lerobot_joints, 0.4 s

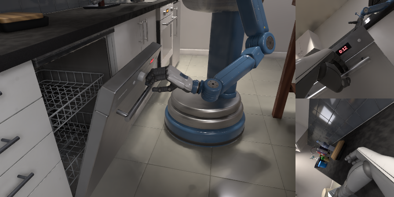R joints 54 51 -57 131 -147 46 -37, 680 -4 1057, 21 97 -14, 91 -24 -35, 136, tips 21 -15 175, 30 148 177, 6 149 178, -18 150 173, -40 147 146. L joints -21 14 22 93 130 -59 -110, 537 372 616, 73 -50 -47, -39 26 -88, 29, tips 22 -44 175, 30 -94 178, 5 -94 178, -18 -95 173, -39 -90 155. Torso joints 278. Camera 839 1301 1049, -25 -85 -46, -95 30 -5
{"right_j1.pos": 53.7, "right_j2.pos": 50.5, "right_j3.pos": -57.2, "right_j4.pos": 130.5, "right_j5.pos": -146.5, "right_j6.pos": 45.6, "right_j7.pos": -36.5, "right_grip.pos": 100, "right_thumb_x.pos": 21.2, "right_thumb_y.pos": -15.5, "right_thumb_z.pos": 175.3, "right_index_x.pos": 29.9, "right_index_y.pos": 148.4, "right_index_z.pos": 177.0, "right_middle_x.pos": 5.6, "right_middle_y.pos": 149.2, "right_middle_z.pos": 177.9, "right_ring_x.pos": -17.8, "right_ring_y.pos": 149.7, "right_ring_z.pos": 172.7, "right_little_x.pos": -39.9, "right_little_y.pos": 147.0, "right_little_z.pos": 145.9, "left_j1.pos": -21.3, "left_j2.pos": 14.4, "left_j3.pos": 22.0, "left_j4.pos": 92.7, "left_j5.pos": 129.6, "left_j6.pos": -58.8, "left_j7.pos": -110.1, "left_grip.pos": 21, "left_thumb_x.pos": 21.8, "left_thumb_y.pos": -44.1, "left_thumb_z.pos": 175.3, "left_index_x.pos": 29.9, "left_index_y.pos": -94.0, "left_index_z.pos": 178.3, "left_middle_x.pos": 5.3, "left_middle_y.pos": -94.4, "left_middle_z.pos": 178.4, "left_ring_x.pos": -17.8, "left_ring_y.pos": -94.9, "left_ring_z.pos": 173.3, "left_little_x.pos": -39.0, "left_little_y.pos": -90.4, "left_little_z.pos": 155.4, "t1.pos": 278.3}

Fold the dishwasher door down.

{"right_j1.pos": 53.7, "right_j2.pos": 50.5, "right_j3.pos": -57.2, "right_j4.pos": 130.6, "right_j5.pos": -146.6, "right_j6.pos": 45.7, "right_j7.pos": -36.5, "right_grip.pos": 100, "right_thumb_x.pos": 21.2, "right_thumb_y.pos": -15.5, "right_thumb_z.pos": 175.3, "right_index_x.pos": 29.9, "right_index_y.pos": 148.4, "right_index_z.pos": 177.0, "right_middle_x.pos": 5.6, "right_middle_y.pos": 149.1, "right_middle_z.pos": 178.0, "right_ring_x.pos": -17.8, "right_ring_y.pos": 149.7, "right_ring_z.pos": 172.7, "right_little_x.pos": -39.9, "right_little_y.pos": 147.0, "right_little_z.pos": 145.9, "left_j1.pos": -23.5, "left_j2.pos": 14.8, "left_j3.pos": 23.8, "left_j4.pos": 94.7, "left_j5.pos": 130.4, "left_j6.pos": -59.6, "left_j7.pos": -109.1, "left_grip.pos": 28, "left_thumb_x.pos": 21.4, "left_thumb_y.pos": -37.1, "left_thumb_z.pos": 176.7, "left_index_x.pos": 29.9, "left_index_y.pos": -97.0, "left_index_z.pos": 178.4, "left_middle_x.pos": 5.3, "left_middle_y.pos": -95.7, "left_middle_z.pos": 178.0, "left_ring_x.pos": -17.8, "left_ring_y.pos": -97.1, "left_ring_z.pos": 172.3, "left_little_x.pos": -39.0, "left_little_y.pos": -99.4, "left_little_z.pos": 155.4, "t1.pos": 278.4}
